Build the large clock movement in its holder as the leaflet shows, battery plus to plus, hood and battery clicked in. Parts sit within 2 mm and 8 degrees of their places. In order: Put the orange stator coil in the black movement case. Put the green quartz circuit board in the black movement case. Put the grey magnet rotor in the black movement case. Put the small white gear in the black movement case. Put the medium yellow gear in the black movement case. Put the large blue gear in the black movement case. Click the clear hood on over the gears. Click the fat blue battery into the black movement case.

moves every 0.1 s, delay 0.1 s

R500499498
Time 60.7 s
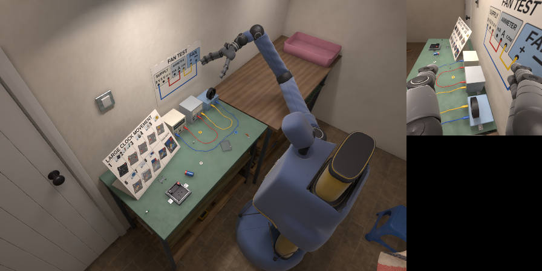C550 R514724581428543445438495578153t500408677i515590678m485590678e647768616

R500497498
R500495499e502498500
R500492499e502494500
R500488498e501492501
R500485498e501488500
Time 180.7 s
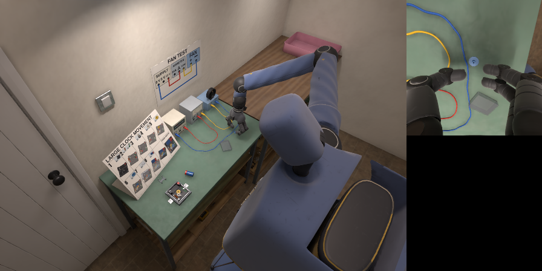C550 R552803520500600500568500427031t500472659i515526660m485526660e649669516

R501508499
R500503498
hold
R500499499
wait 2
R501500500
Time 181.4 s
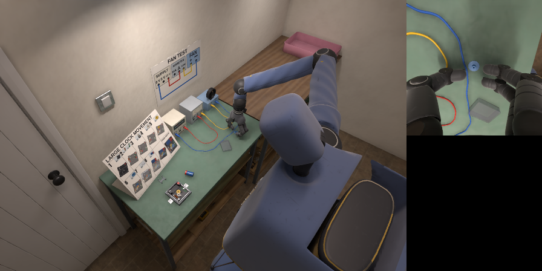C550 R552806520500600500568500427031t500472659i515526660m485526660e649671516

R503502502501499500500
R504503503e506511498
R503504503e507513498
R502504502
R500504500
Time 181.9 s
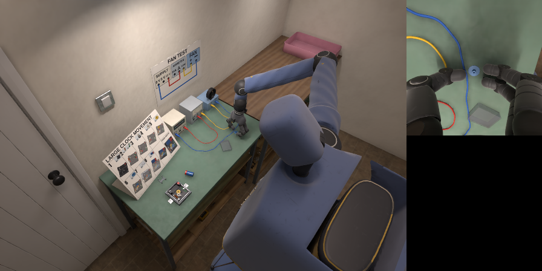C550 R553808522500600500569500427031t500472659i515526660m485526660e651675516

R500505498
R500504498
R500502499
hold
Rm500500501
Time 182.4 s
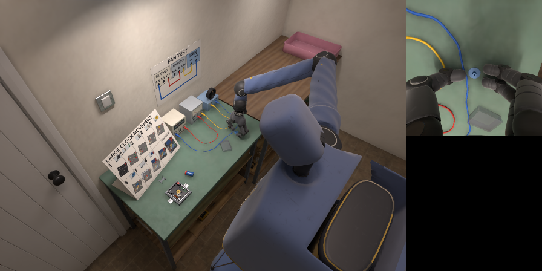C550 R553810522500600500569500427031t500473658i515526659m485526659e650675516

hold
Ri500501501
hold
Rt500504501i500497501m500497501
Rt500505501i500496501m500496501
Rm500496501
Rt500503500i500495500m500495500
Rt500502500i500495500m500495500
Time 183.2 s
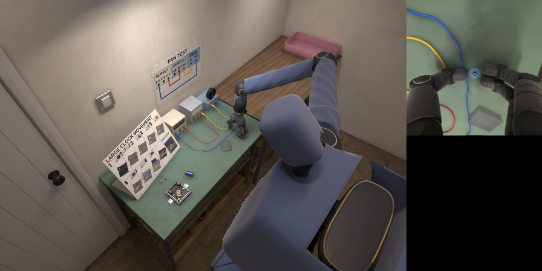C550 R553810522500600500569500427023t500477659i515522660m485522660e650675516

Rt500503500
Ri500496501m500496501
Rt500503501i500496501m500496501
Rt500503501i500496501m500496501
Rt500499500i500500501m500499500
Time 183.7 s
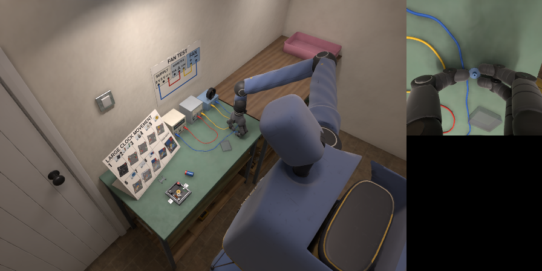C550 R553810522500600500569500427015t500480659i515517660m485517660e650675516

Rt500501499i500499499
Rm500499499
Rt500503499i500498499m500498499
Rm500498500
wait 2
R500499499
R500496499
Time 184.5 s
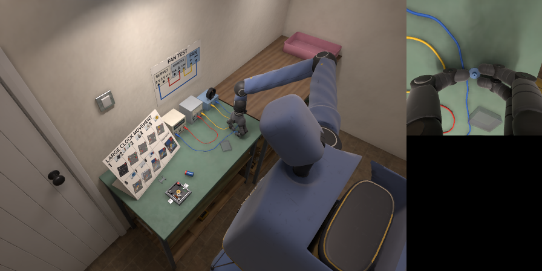C550 R553810522500600500569500427015t500480658i515517660m485517660e650675516

R500493499
R500491498
R500490498m500498499
R500489498
R500490499
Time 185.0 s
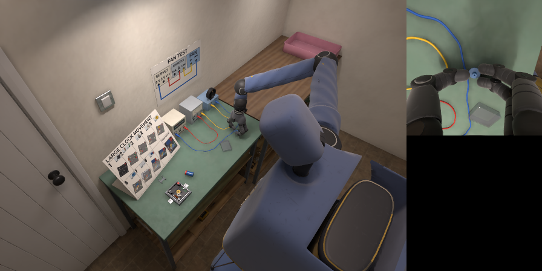C550 R553807522500600500569501427015t500480659i515517660m485517660e651675516

R500491499
R500494499
hold
hold
R499497498
R498495496
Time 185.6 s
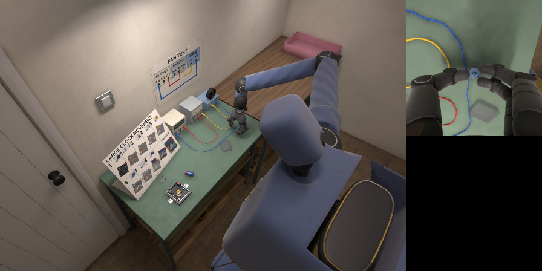C550 R553804522500600500569500427015t500480659i515517660m485517660e652674515

R494492490
R489490484
R484488478499500500500e487495505
R479488472
R474489465499500501500
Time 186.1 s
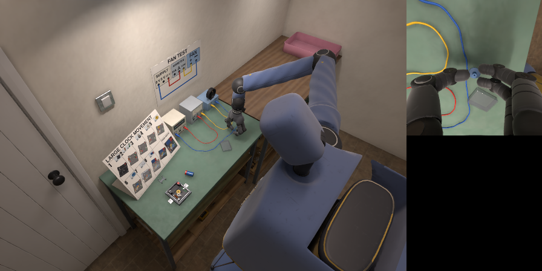C550 R548799515500600500569500427015t500480659i515517660m485517660e649673517

R471491460e472497508
R469491458e467494510
R468492457e462497510
R468493457499500501500e462496509
R469497457
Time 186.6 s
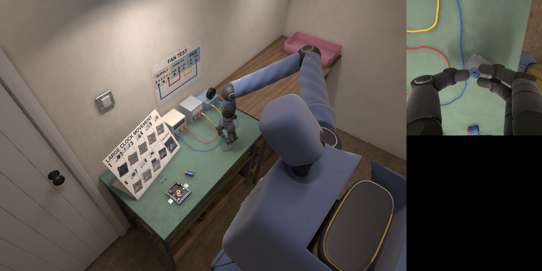C550 R530796490499600499568500427015t500480659i515517660m485517660e626669523

R469497458499500501500
R469499457
R469498457499500501500e453501503
R469498457e450499501
R469498457499500501500e451503499
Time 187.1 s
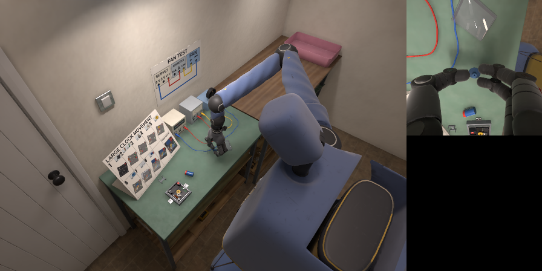C550 R513795467498600498568500427015t500480659i515517660m485517660e598669525

R468498457e452504498
R469499457499500501500e450505495
R469499457e449504493
R469499457499500501500e449505490
R469499457e450506488
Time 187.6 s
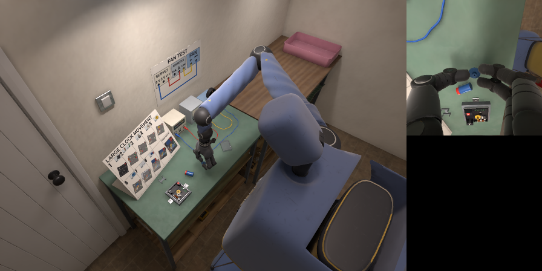C550 R496795444497600497568500427015t500480659i515517660m485517660e567671521

R468499458499500501500e450505485
R469500458e452506484
R469501458499499501500e455508483
R470501459e456509481
R473503463499500501500e461509482
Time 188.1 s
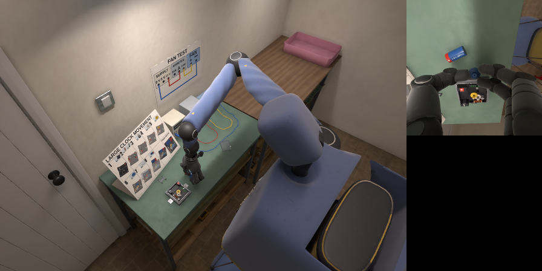C550 R479796422496600496569500427015t500480659i515517660m485517660e538674510

R477502467e468508483
R483505474e476510487
R486502480e482505490
R490503486499500501500t500502499i500498500m500497498
R494502491
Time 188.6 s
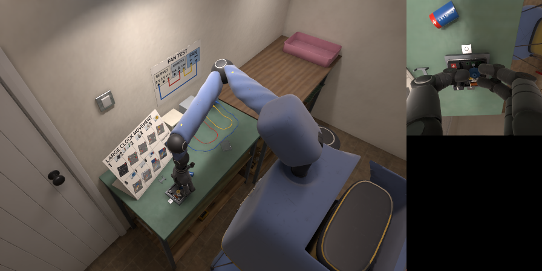C550 R470798409495600494569499427015t500480659i515517660m485516660e524677502

R498501495500500501500
hold
R500500499t500502499i500499500m500498499
hold
hold
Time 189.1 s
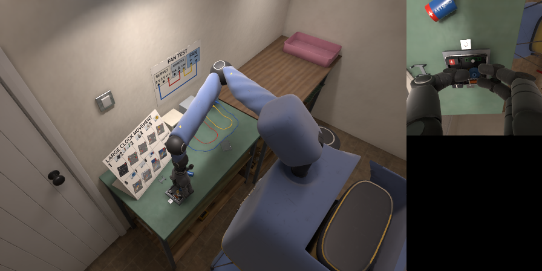C550 R469799408494600494569500427015t500480659i515516661m485516660e523678502

Ri500499499
hold
R501500499
R501501499
R501502499
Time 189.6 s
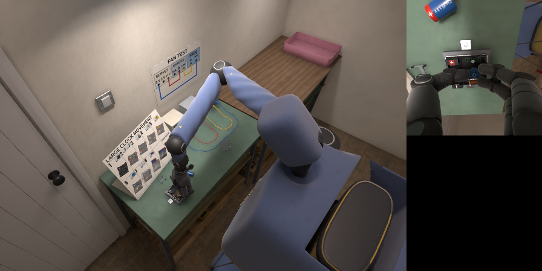C550 R469799408494600494569500427015t500480659i515516660m485516660e523678502

R501503499
hold
hold
hold
R499499498
R499500498
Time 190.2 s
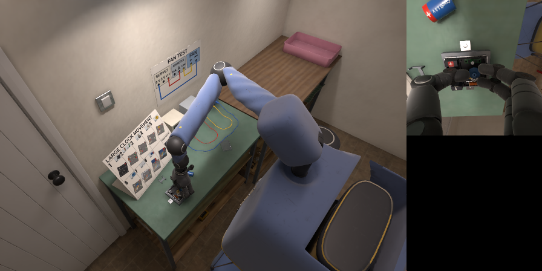C550 R469800408494600494569500427015t500480659i515516660m485516660e523679502

hold
R500501499
R500501499
R500502499
R500502498
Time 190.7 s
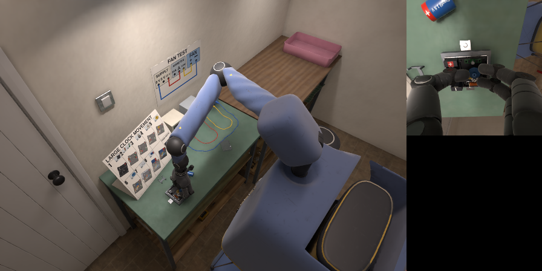C550 R469801408494600494569500427014t500480658i515516660m485516659e523680502

R500502498
R500501499i500498499m500499500
hold
hold
Rt500502500i500499500
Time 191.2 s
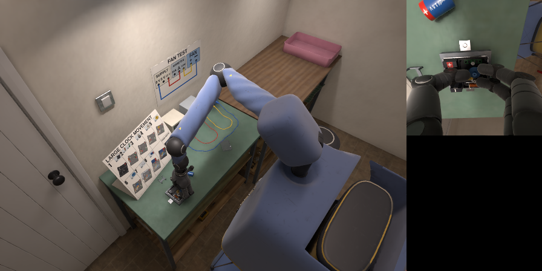C550 R469802408494600494569500427012t500481658i515515660m485515659e523681502

Rt500501499
Rt500501500
Rt500499500i500501500m500501500
Rt500497500i500502500m500502500
Rt500496500i500504500m500504500
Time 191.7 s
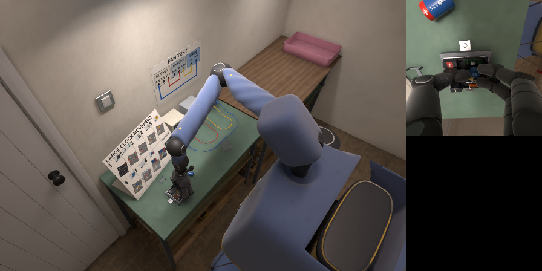C550 R469802408494600494569500427012t500481658i515516660m485515659e523680502

Rt500497500
Rm500503500
hold
Rm500502501
R500497499
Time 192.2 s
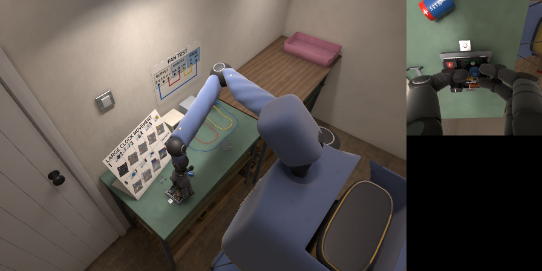C550 R469802408494600494569500427020t500477658i515519660m485519659e523681501

R500494499m500500501
R500489498i500501500m500501500
R500486498m500501500
R500484499i500502500
R500483499t500501500i500501500
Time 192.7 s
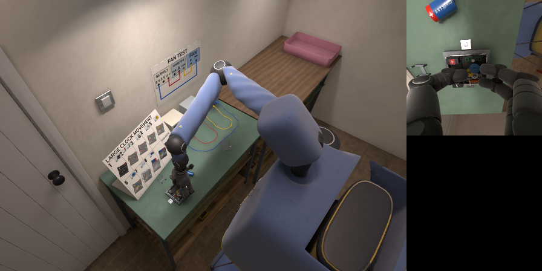C550 R469797408494600494569500427021t500477658i515520660m485520660e524677502

R500484498
R500487498
R500491498m500501500e500492502
R500494499
R499496499
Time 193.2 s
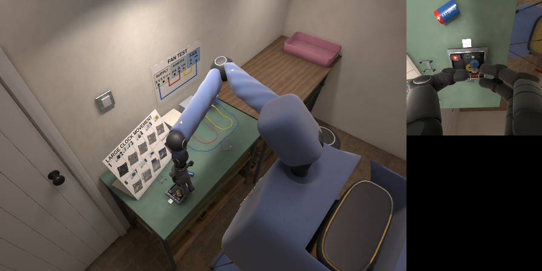C550 R469791408494600494569500427021t500478658i515521660m485521660e524672502

hold
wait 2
Rt500497503i500503503m500503503
Rt500484513i500517513m500517513
Rt500461521i500543521m500542521
Rt500443516i500557516m500556516
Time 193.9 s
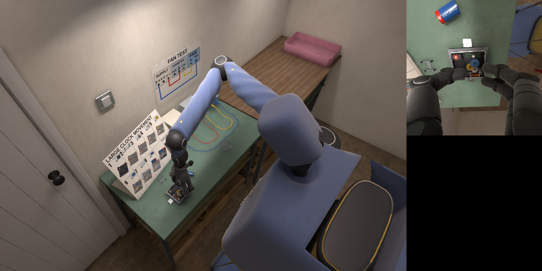C550 R469791408494600494569500427039t500469667i515530669m485531668e524672502

Rt500449506i500551505m500551505
Rt500468498
Rt500485496i500513497m500514497
hold
Ri500502499
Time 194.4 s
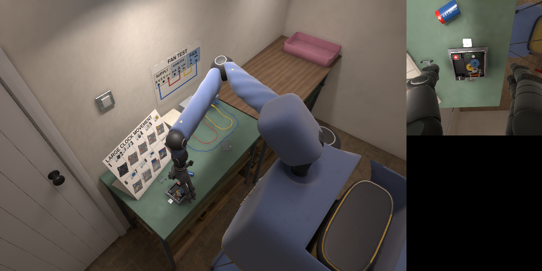C550 R469791408494600494569500427153t500409677i515589679m485590678e524672502

R501498499t500508500i500493500m500492500
R501495500t500512500i500489500m500489500
R504490503501498501500t500512500i500489500m500489500
R508485507502495501500t500509499i500491499m500490499
R512480513503493501500t500507499i500490499m500490499e515473507
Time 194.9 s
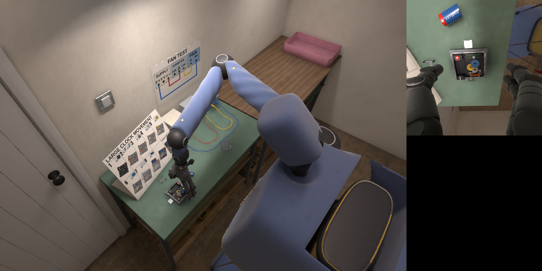C550 R471787410493600495571502430132t500422677i515577679m485577679e526668503

R517478519503490501500t500506500i500490500m500490500e522458509
R522478525504489502500t500506500i500489500m500488500e531462513
R526480530504488501500t500507500i500489500m500488500e539475517
R529484533504488501500t500508500i500489500m500489500e545485519
R529486534504488501500t500508500i500489500m500488500e548488518
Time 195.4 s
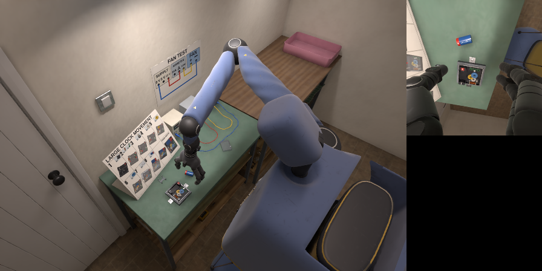C550 R483777425490600501584509446105t500432677i515560678m485559678e543652510

R529488534505488500500t500508500i500489500m500489500e547491517
R529492534505489500500t500508500i500496500m500495500e549493516
R529494534505489500500t500509500i500495500m500496500
R530497533505488499500t500509500i500496500
R529498534504488499500t500498500i500499500m500499500
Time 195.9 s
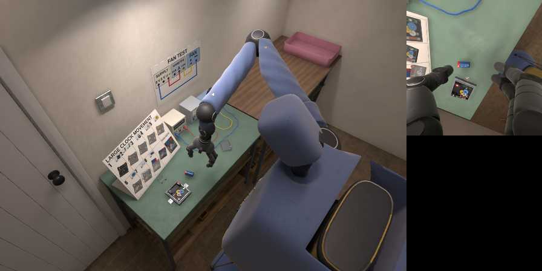C550 R499773445488599506594513468082t500445677i515550678m485549678e570648519

R528498534503489498500t500506500i500491499m500492499e556505511
R529499534502489497500t500503500i500499500m500499500e557502508
R530500534502488496500
R529502534501488496500t500503500
R529505535500488496500t500502500
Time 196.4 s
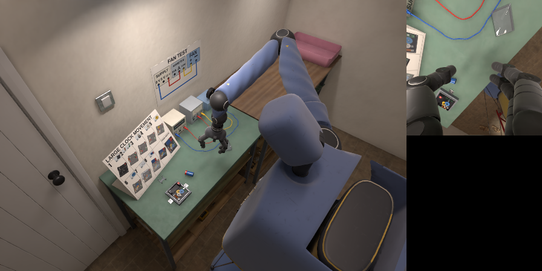C550 R515773465491599507599510490076t500449677i515548678m485547678e600651523

R529509535499489496500e553511499
R528513533499489496500
R526518531499488496500
R523522527499488496500
R519526523499490497500
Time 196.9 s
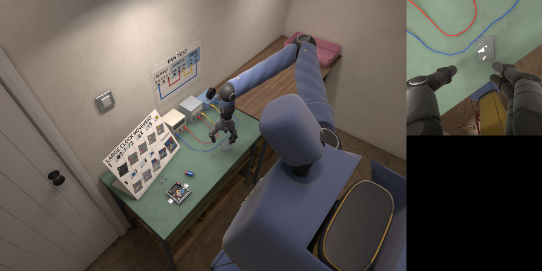C550 R528781482496600503599503510075t500450677i515548678m485548678e621657522

R515529518499492498500
R511528513499494498500
R507524507499496499500
R504517503500498500500
R502510500501499500500
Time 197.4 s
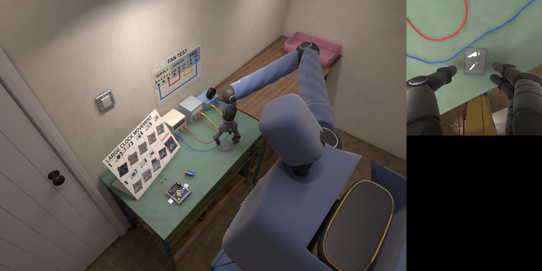C550 R535797490500600499597500523075t500450677i515548678m485548678e628666522

R500504499
hold
hold
hold
R499501500
R499503501
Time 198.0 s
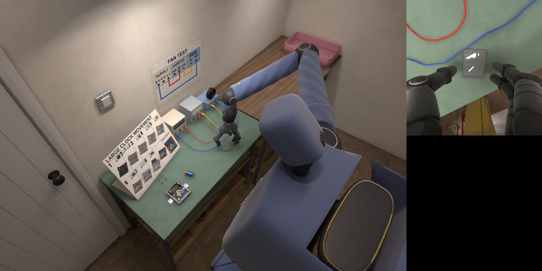C550 R535799490500600500597500523075t500450677i515548678m485548678e628667522

R499504502500501500500
R499505502
R500506501
R500507500500500500500
R500507499
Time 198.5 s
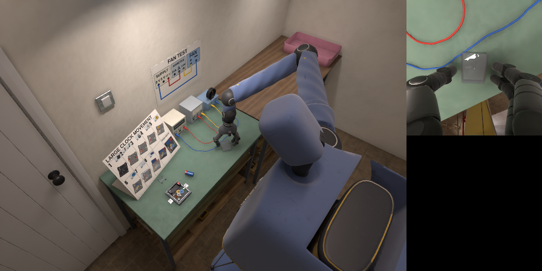C550 R535802492500600500598500522075t500450677i515548678m485548678e627669522

R500506498
R500503498
R500501499
hold
hold
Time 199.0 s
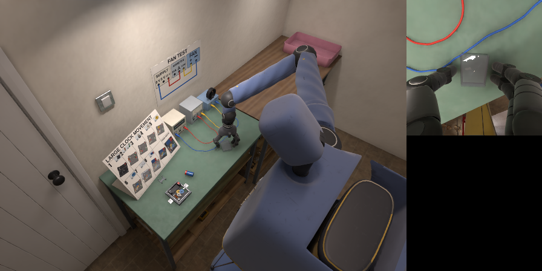C550 R535805492500600500598500522075t500450677i515548678m485548678e626670523

Rt500505500i500495500m500495500
hold
Rt500505500m500495500
Rt500505500i500495500m500495500
Rt500505500i500495500m500495500
Rt500505500i500495500m500495500
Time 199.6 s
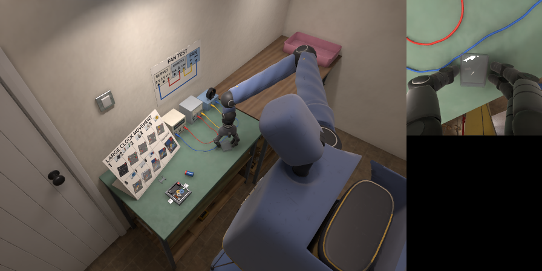C550 R535805492500600500598500522062t500458677i515542678m485542678e626670523

Rt500505500i500495500m500495500
Rt500505500i500495500m500495500
Rt500500499i500495500m500499500
Rt500504499i500497499m500497499
Rt500513497i500491498m500490498
Rt500522495i500486497m500484497
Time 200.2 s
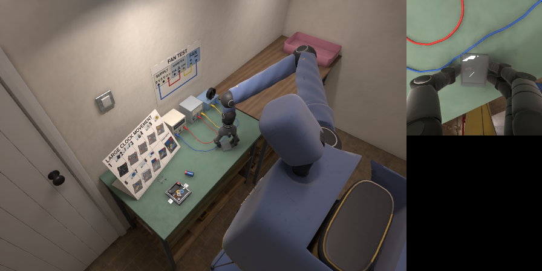C550 R535805492500600500598500522056t500460676i515539678m485539678e626670523

Rt500523493i500484496m500483496
Rt500523494i500483496m500482496
Ri500482496
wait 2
R500498498
R500496498
R500494499
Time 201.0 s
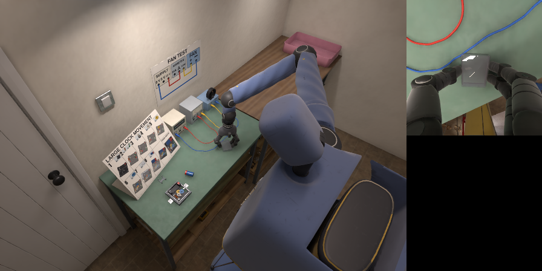C550 R535805492500600500598500522053t500463676i515538678m485538678e626670523

R500492499
R500490498
R500489498
R500490499
R500491499
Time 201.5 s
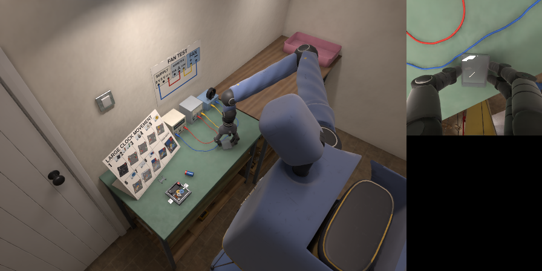C550 R535800491500600500598500522053t500463676i515538678m485538678e628669522

hold
hold
hold
R499497498
R497495496500501500500
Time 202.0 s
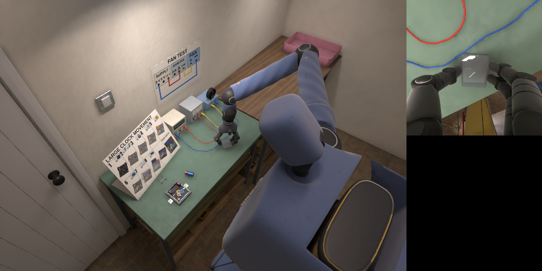C550 R535799491500600500598500522053t500463676i515538678m485538678e628668522

R493492491500504500500
R489490485500506500500
R483488478500508500500e477493503
R478487472500510500500
R473488465500511499500
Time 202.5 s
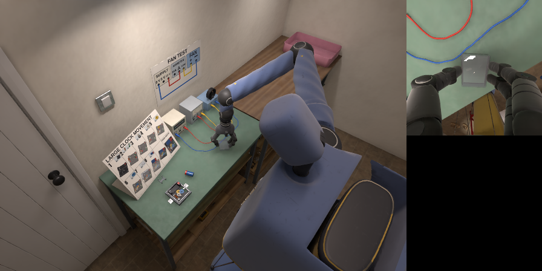C550 R529795484500600500599500512053t500463676i515538678m485538678e621666523

R470490460500512499500
R467492459500512500500e446495501
R467493458500512500500
R467493458500512500500
R467495458500511501500
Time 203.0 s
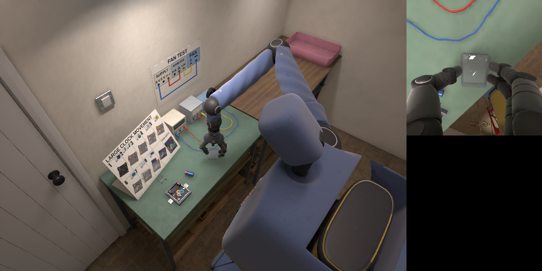C550 R512790463501600500599499489053t500463676i515538678m485538678e592663524

R467497458500511501500e446500492
R467498458500512500500
R467498458500512500500
R467499458499511500500
R467499458499511501500e449504481
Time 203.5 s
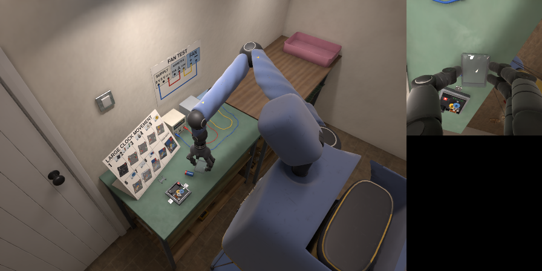C550 R494790440501600500594499467053t500463676i515538678m485538678e559663518

R467500458500512501500
R467500458500512501500e448496474
R469502459500511500500e449487472
R472501464500511500500e458492475
R476501469500511501500e468503479
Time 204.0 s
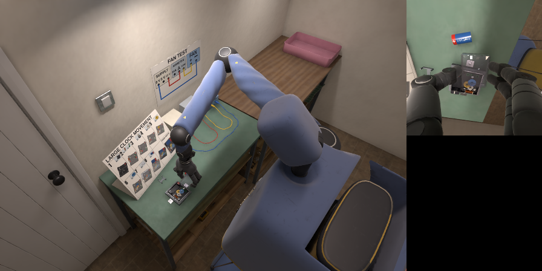C550 R475791416501600500584499445053t500463676i515538678m485538678e524661501

R481504475500509501500e476509484
R485503480499507501500
R490502486499505500500
R495502491500503500500
R497501496
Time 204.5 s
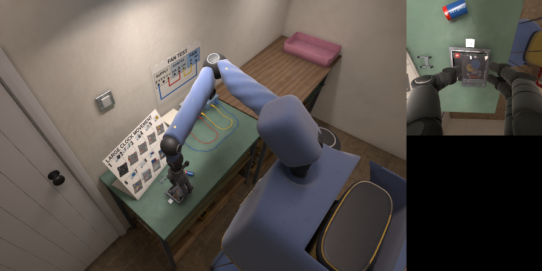C550 R468793407501600500576499435053t500463676i515538678m485538678e514664494

R499500498
hold
hold
hold
R501502498
R501504498500501500500
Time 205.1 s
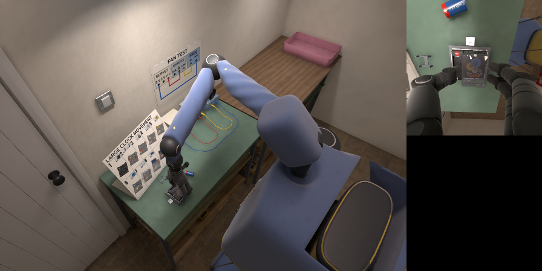C550 R468793407500600500576499435053t500463676i515538678m485538678e514665494

R501505498
R501506499
R500506499
R499504499
R499503499
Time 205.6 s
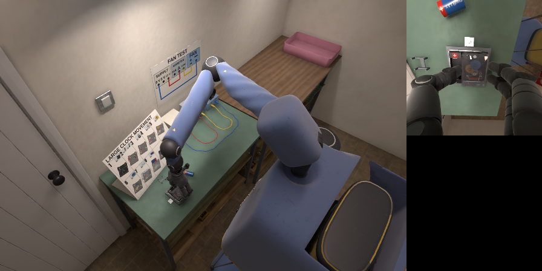C550 R468797407501600499576499435053t500463676i515538678m485538678e514667494

R500502499
R500502499
R500501499
hold
hold
